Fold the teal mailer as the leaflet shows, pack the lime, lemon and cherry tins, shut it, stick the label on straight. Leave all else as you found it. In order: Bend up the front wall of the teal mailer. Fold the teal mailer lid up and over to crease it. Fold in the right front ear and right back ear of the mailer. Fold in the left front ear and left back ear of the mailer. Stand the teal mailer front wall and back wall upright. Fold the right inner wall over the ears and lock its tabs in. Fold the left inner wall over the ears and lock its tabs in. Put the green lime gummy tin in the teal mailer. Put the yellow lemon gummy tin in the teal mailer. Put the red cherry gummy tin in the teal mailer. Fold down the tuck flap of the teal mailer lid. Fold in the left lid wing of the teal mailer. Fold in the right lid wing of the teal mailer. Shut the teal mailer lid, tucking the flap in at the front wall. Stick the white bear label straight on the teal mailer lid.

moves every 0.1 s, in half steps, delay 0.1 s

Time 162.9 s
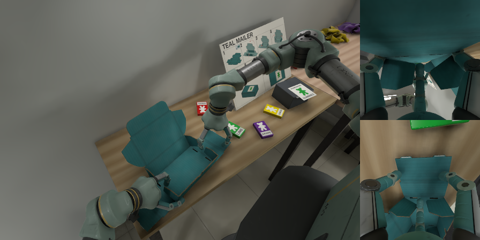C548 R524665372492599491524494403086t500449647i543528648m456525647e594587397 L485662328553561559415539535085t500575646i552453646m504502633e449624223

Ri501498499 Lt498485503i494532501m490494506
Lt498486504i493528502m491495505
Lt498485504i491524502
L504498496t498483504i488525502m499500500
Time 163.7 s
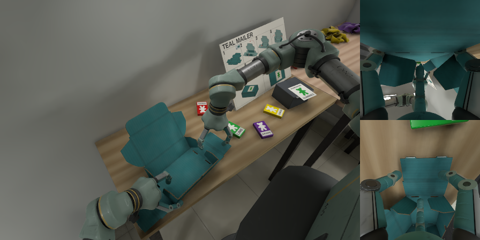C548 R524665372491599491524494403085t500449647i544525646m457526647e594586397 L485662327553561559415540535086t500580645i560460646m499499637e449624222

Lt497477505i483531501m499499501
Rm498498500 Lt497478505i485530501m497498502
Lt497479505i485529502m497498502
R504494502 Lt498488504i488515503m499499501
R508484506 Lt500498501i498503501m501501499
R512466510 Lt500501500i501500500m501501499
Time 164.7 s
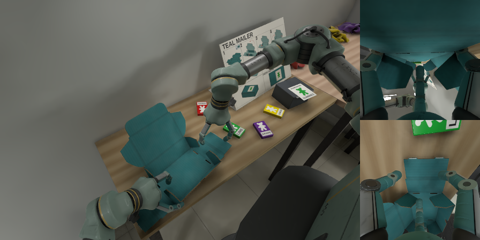C548 R526659373491599492524494403086t500449647i544525646m455524647e597583397 L485662327553561559415540535093t500583644i563457645m497498637e449624222

Lt500508497i518495492m456475509
Lt500513492i521492487m447470506
Lt500515489i519491486m449471496
Lt500506495i511494492m466480492
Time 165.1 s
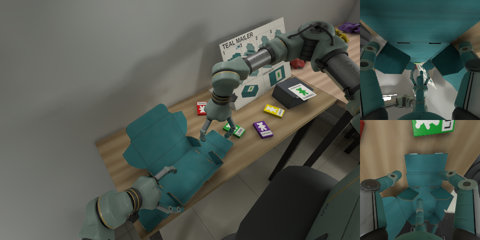C548 R526655374491599491524494403086t500449647i544525646m456525647e597581397 L485661327553561559415540536142t500593640i582452639m455474648e449624222

R501496499t500502500i498499500m502499500 Lt500495504i493504505m490494498
R497482494t500511495i490494495m510495495 L503496500t500496504i497502502m495497498
R490464487t500512494i489494494m511494494 L504494502t500506495i505497495m490495493
R482452478t500511492i489494490m511494490 L506492503t500510491m488493490
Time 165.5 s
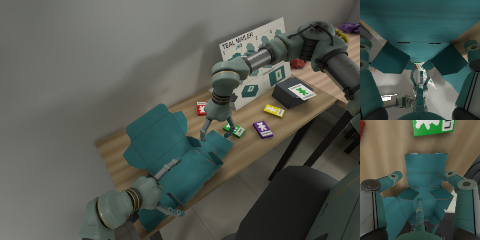C548 R526655374491599491524494403083t500450647i543525646m457524646e597580397 L485661327553561559415540536142t500596638i587449635m425456644e449624222

R475452468499500501500t500513490i489494490m511494490 L507492504t500505495i506497495
R469466458496500504500t500511492i490494493m510494493 L507492502t500499501i501500499
R465482451494500505500i491495496m509495496 Li498501501
R462498445493500507500i491495499m509495499 Li496502503
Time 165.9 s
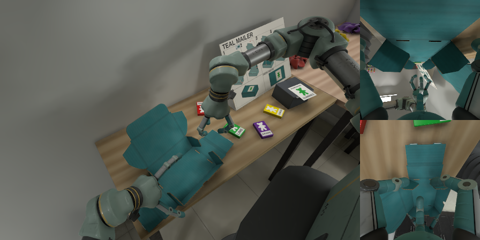C548 R522648370491599491524493403044t500470634i526515634m474515634e594577396 L485660328553561559415540536142t500603632i593446631m413450634e449623223

R461508444494500508500t500502500i489494500m511494500e456514492 Li496502503
R461512444494502508500t500503500i490494500m510494500 Lt500499500i497502502
R461514444493502510500t500506500i494496500
R462514442493502510500t500512500i495497500m505497500
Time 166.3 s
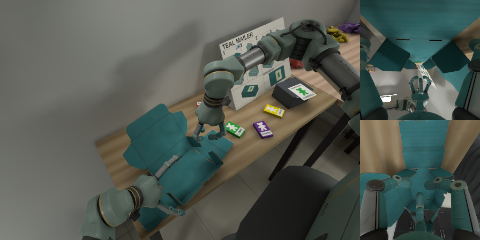C548 R516649361487598488524491403023t500474633i514508633m486508633e588579394 L486660328553561559415540536142t500601634i588449634m413450634e449623223

R462514442493500510500t500512500i497498500m503498500
R463514444494500508500t500506499i498499499m502499499
R462514445493500507500t500503496i491495494m509495494
R472510458494500505500t500504500i499500500m501500500
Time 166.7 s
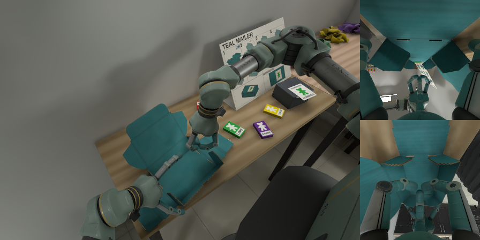C548 R509651352483597484524489404008t500486633i510506633m490506633e582582393 L486660328553561559415540536142t500601634i587450634m413450634e449623223

R484506474t500504498i495497496m505497496
R495502489t500499502i502501502m498502502
Rt500500501i502501501 L503498500
hold
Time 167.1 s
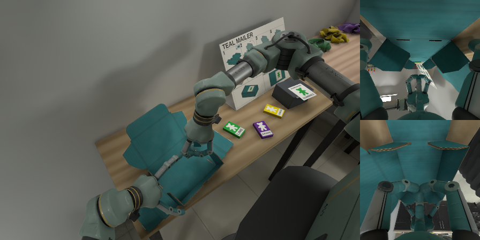C548 R505653347481596482524487404002t500489631i507504631m493503631e578585392 L485660328553561559415540536142t500601634i587450634m413450634e449623223

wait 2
Lm498500499
Rm499501500
hold
Rm499502500 L503498503
Lm499499500
hold
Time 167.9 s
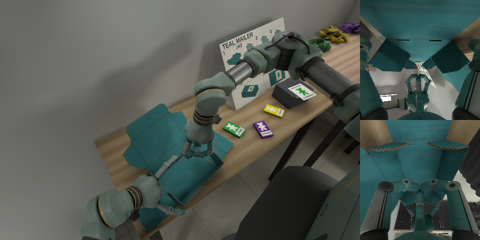C548 R505653347480596481524486404004t500489632i509505632m491505632e578585392 L485660328553561559415540536142t500601634i587450634m413450634e449624223

Rm499501501
hold
Lm500501500
Lt500504497i504498498m496499498
R508506503503498500500m499500500 Lt500505496i505497497m494498496
R515516510503494497500 Lm494497495
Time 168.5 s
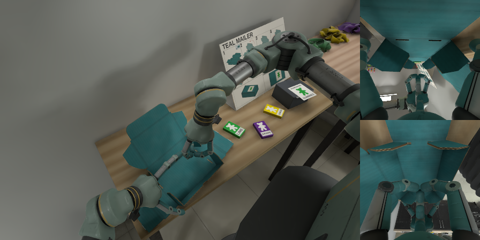C548 R505653347480596481524486404005t500489632i509505632m491506633e578585392 L485660328553561559416540536142t500603632i590448633m410448633e449624223

R518540513503494497500 Lt500502498
R514562512m500499500 Lm500499499
R510580507 L506496500501502499500m501500500
R506582503 L508494503503502497500
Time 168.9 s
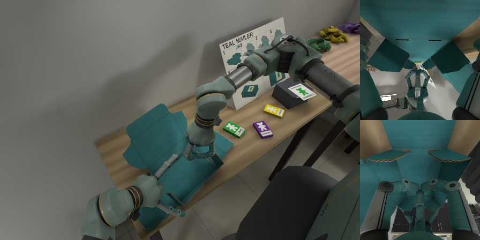C548 R507659349482597482527487404005t500489632i509505632m490505633e579587392 L485660328553561559415540536142t500606630i592447631m408447631e449624223

R503574500 L511494506504504496500
R503560500 L514494509504504496500
R501542499 L514494509506504495500m498499499
R503528500 L514494509506504495500
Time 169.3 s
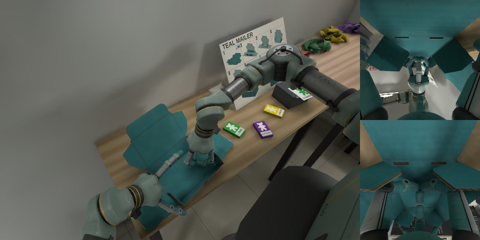C548 R508671349482597482527487405005t500489632i509505632m490505633e578595392 L487660329556559559417541538142t500606630i592447631m409448632e449624224

R504516499 L514494509506504495500
R504510499t500500501m501500500 L514492509506504495500
Ri501500502 L513494507
Rt500499501i500500501m502499499
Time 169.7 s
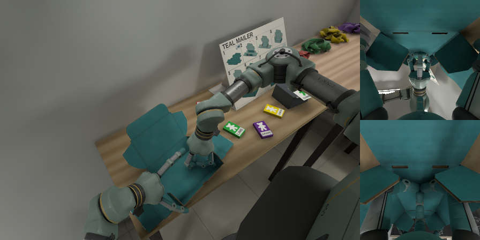C548 R508673349481597482527488404004t500490631i508505631m491505633e578597392 L489659330558556559419542541142t500606630i592447631m407447631e450626225

Rt500501500i497498499m505498497 L504498502501500499500
Rt500503499i496497498m506497496
hold
Rt500501500i498498499m503498497
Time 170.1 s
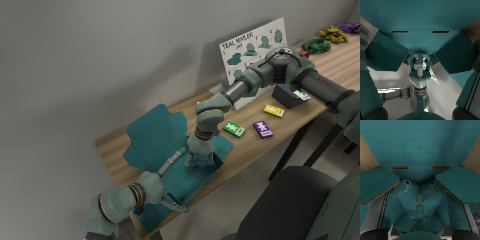C548 R507673349481597483527488404000t500492630i506504630m493504631e578597392 L489659331559554560420542542142t500606629i593446631m407447631e450627226

Rt500500501i499499500m502499498 Li501499499m502501501
Rm502499499 Lm510505507
L501498499499500501500m510506507
L500498497m510506507
L502498496497500503500m509505507
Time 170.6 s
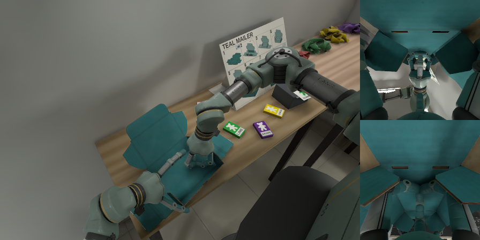C548 R507673349481597482527488404000t500492630i506504630m493504632e578598392 L489659331559554559419542542142t500606629i594446630m416451637e450627225

L502496496m510506507
L502496496497500503500m510506507
Lm510506504
L500498497497500503500m509505502
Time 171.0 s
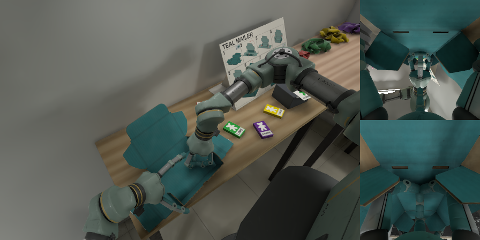C548 R507673349481597482527488404000t500492630i506504630m493504632e578598392 L489659330559556559419542541142t500606629i594446630m427458645e450626225

L499498496m510506501
L497498494m511506500
L497498494m510506500
L497500494m510506500
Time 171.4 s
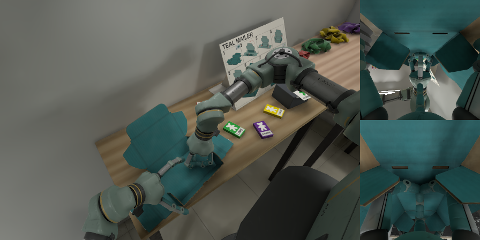C548 R507673349481597482527488404000t500492630i506504630m493504632e578598392 L489659330558557558419542540142t500606630i594446630m441466647e449625225

Lm510506500
Lt500498502i499501502m503501501
Lt500488508i486508511m515509500
Lt500494505i495503503m504502499
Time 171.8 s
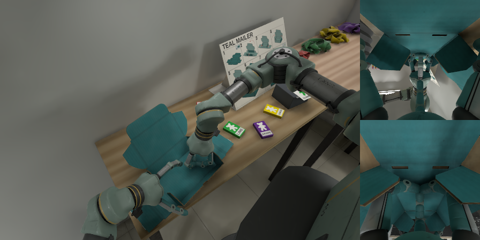C548 R507673349481597482527488404000t500492630i506504630m493504632e578598392 L488659329558557558419542540142t500604631i593446631m450471647e449625225

Lt500489508i493504503m502501499
L503500500t500503499i494503504
Li488507509
Li492505506
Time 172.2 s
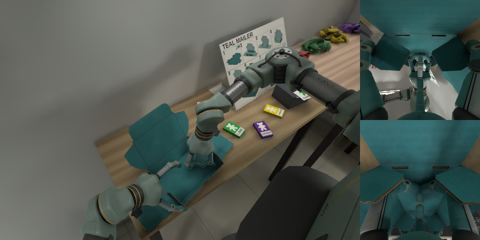C548 R507673349482597483527488404000t500492630i506504630m493504632e578597392 L488659329558557558419542540142t500599636i583452638m455474646e449625224

Lt500482510i487507506m515509499
L503498503501500501500t500471513i475515508m529517493
L503498503t500465513i464521509m535520488
Lt500474508i468519507m524514491
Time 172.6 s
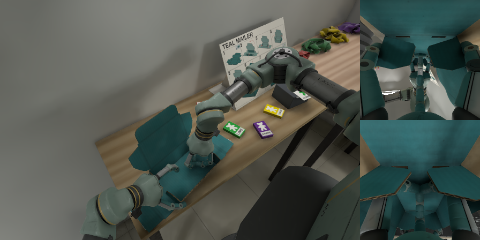C548 R507673349482597483527488404000t500492630i506504630m493504632e578598392 L488659329558557558418542540125t500589641i573457643m468482645e449625224

Lt500469504i460524502m522513489
Lt500466501i461526500m514508494
Lt500465500i461530498m510506497
R504506499 Li464534499m503502501
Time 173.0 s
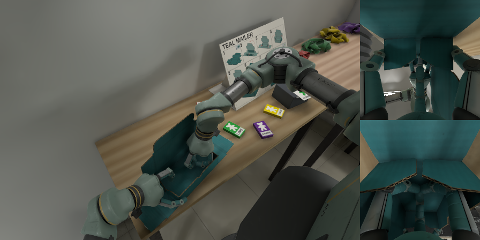C548 R508673349482597482527488404000t500492630i506505630m493504632e578597392 L488660329557557559418540541081t500571647i559456647m500500632e449625224

R504500499500498500500 Lt500470500i467536499m500500502
R506492500 Lt500476501i473534501m496497504
R506470500e501478501 L503496503t500480502i479531502m492495505
R503448503499498501500i500499501m501500499e503462503 L501496504t500484502i484528503m490494506
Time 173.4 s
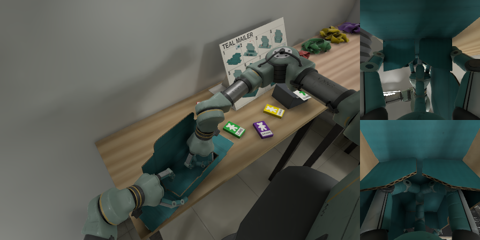C548 R508673349482597482527488405000t500492630i506504630m493504632e578597392 L488660329557557559418540541081t500570646i558454647m499500635e450626224

R501422507497498503500t500500501e510452505 L497496508499500499500t500487502i488527503m491495505
R505412511494498505500t500498502i502501502m498501501e525456509 L495498513t500488502i488525503m493496503
R518412522491498508500e552462517 L491498520t500486503i485525504m498499501
R519434523491500508500 L492498518t500483503i481526503m502501499
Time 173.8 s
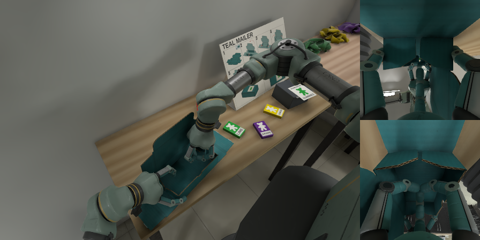C548 R508664350481596481528487405001t500491632i507504632m492504632e580591393 L487659330558557558418541541090t500572645i562457646m490494641e449625226

Lt500479502i473530502m506504496
Lt500477502i472530502m507504495
Lt500478502i474530502m504503497
Lt500480503i476530503m500500501
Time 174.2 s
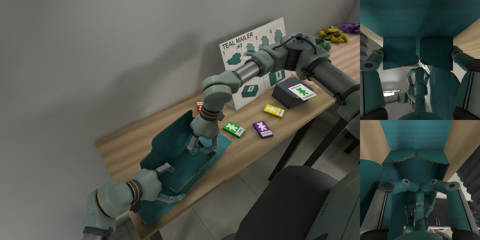C548 R510656353478595477529484406004t500490633i508505633m491505633e586588395 L486660333558557558419541541086t500571645i561457646m495497637e449626228

R499500496 Lt500482503i478529503m497498503
R492510488503500497500 L504498493t500483502i479528503
R492512488 L503498492t500483502m497498501
R506490503499498501500 L499498499i480528503
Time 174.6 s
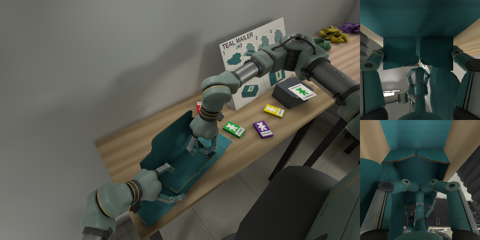C548 R509657352478595478529485405004t500490633i508505633m491505633e586588395 L486660332558557558418541541088t500572645i561457646m493496639e449626228

R523468519494498505500 L494496508500498500500
R526464522 L494496511i478529503m501500500
Lt500481503i476530503m502501499
hold
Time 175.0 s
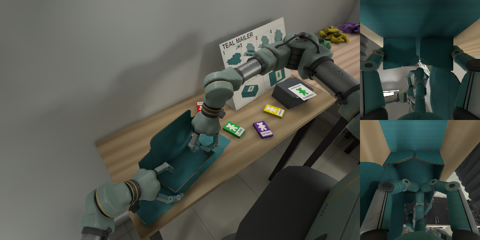C548 R511654354477594476530483406004t500490633i508505633m491505633e589587396 L485660333558557559418541540088t500572645i562458647m492495639e449626228

hold
hold
L501498499
R503496500t500499500i502501500m499501500
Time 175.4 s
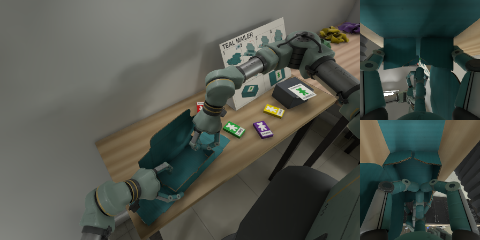C548 R512653355477594475530483406004t500490633i508505633m491505633e590587396 L485660334558557559418541540087t500573645i561458647m493496638e449626228

R522494526499500501500t500490500i509505500m491505500 L498498507
R549492564497500503500t500483500i516509500m484509500 L494498517
R569492597496508501500t500483501i515509500m485509500 L488498525
R579496616493518498500 L485496531499498501500
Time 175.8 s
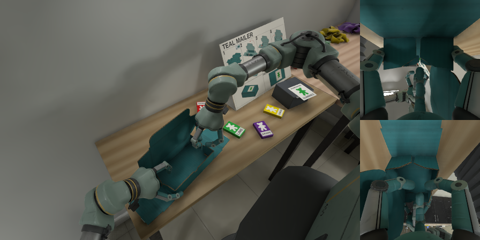C548 R515653360476594475530483406029t500477633i519511633m481511633e593587397 L484660335558557559418541540087t500573645i561458647m493496638e449626229

R565504609492536491500 L485496531
R542512595491556484500t500499499i502501500 L484496529
R522520576492570477500 L484498526501498501500
R509524563492578474500 L485498522
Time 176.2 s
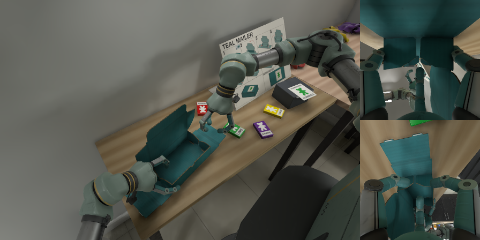C548 R524653376475594475510477403044t500470633i526515633m474515633e608588398 L482659340557558559418541539087t500573645i561458647m493496638e449626234

R508526555492580471500 L488498517
R510526548491580473500e483504499 L493496513500498500500
R514526544491582473500e483504499 L497500508
R517530539492580474500e486506500 L500504503
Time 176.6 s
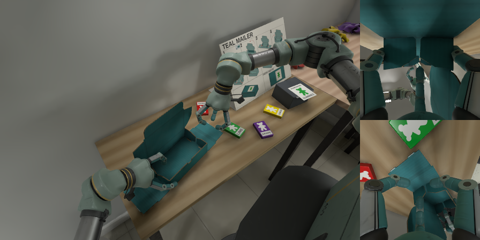C548 R526658386480596480466474410044t500470633i526515633m474515633e608589398 L480660343557557559418541539087t500573645i561458647m493496638e450626237

R517540530494566479500 L500508500
R514552520498544486500 L501510499
R510546510499522493500 L501508499
hold
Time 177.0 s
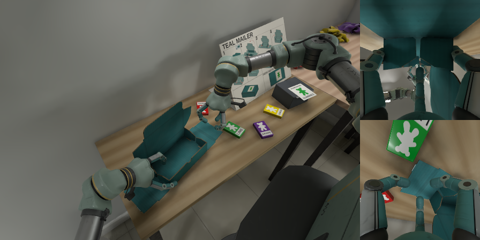C548 R528664391484597483435477427044t500470633i526515633m474515633e606591398 L480660343556557560417541539087t500572645i561457647m493496638e450626237

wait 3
Lt500482503i478530503m499500501
hold
hold
R499498499 L503506497
hold
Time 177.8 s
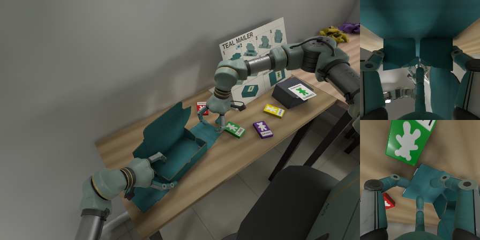C548 R528667391485597483434477429044t500470633i526515633m474515633e606593398 L479661343556558560417541539087t500572646i560456647m493496639e450626238

Lt500483502i479530503
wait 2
R500512497
R500524494 Lt500484502i480529503
R497530491
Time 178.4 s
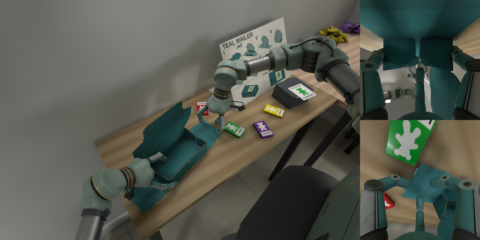C548 R528668391485597483434477428044t500470633i526515633m474515633e606593398 L479661343556558559417541539087t500572645i560456647m493496639e450626238

R495524491 Li481529503m499499500
R492514488 Lt500485503m498499501
R489506486 Li482528504
R486500483 Li482528503
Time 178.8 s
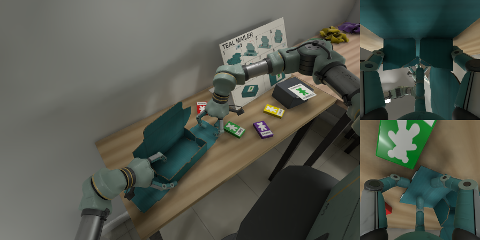C548 R527672390485597483434477429044t500470633i526515633m474515633e605596398 L480661343556558559417541539088t500572645i560457647m491495640e450626238

R485498481 Lt500483502i480530503m501501499
R486494483 Lt500482502i478531502m503501498
R489490486
R490484487t500506499 Li478532503
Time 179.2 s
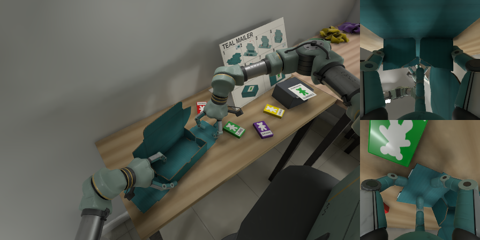C548 R526672388485598484433478429048t500465634i526515633m474515633e603595398 L479661343556558559417541539087t500572645i560457647m493496639e450626238

R492476488t500508498 Li479531503m500500501
R490468487t500509497 Lt500483503i480530503m498499501
R489462483t500511496 Lt500484503i481529503m498499501
R485460478t500512496 Li482528503m498499501
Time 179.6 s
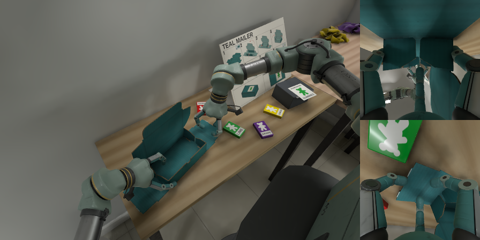C548 R525669388485598484433478429048t500464635i526515633m474515633e602594398 L479661343556558559417541538088t500572645i560457647m492495639e450626237

R481460474t500512495 Lt500484503
R478466471t500513495 Lt500483503i480529503m500501500
R480472473t500513495 Lt500482503i479529503m501501499
R497484494494498505500t500511497 Li479530503m502501499
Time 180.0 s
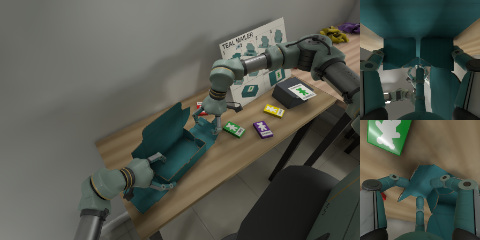C548 R523663385485598484433478429044t500470631i526515633m474515633e601591398 L479661343556558559417541538089t500573645i561457647m491495640e450625237

R519498518488498508500
R538518538485500514500t500502501
R543534542484500515500t500499501
R532546531485500514500t500497501
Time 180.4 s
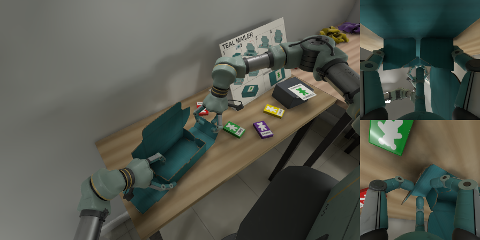C548 R525663387481596479435472429039t500478630i526515633m474515633e604592398 L479661343556558559417541539087t500572645i561457647m493496639e450626237

R515546516t500496501 Lt500483503i480529503m499499501
R496534493497500503500t500494502
R480518475503500497500t500495502
R470502465507500493500
